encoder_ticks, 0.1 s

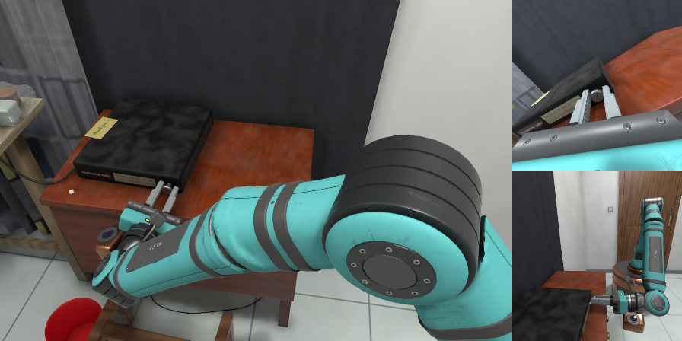R joints 15 41 96 -99 81 -23, 852 -442 684, -5 -100 0, -94 5 -32, 23. Camera 566 134 1337, 11 -71 -69, -99 -15 0
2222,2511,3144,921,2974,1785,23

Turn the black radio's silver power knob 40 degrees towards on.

2222,2510,3146,916,2972,1795,0
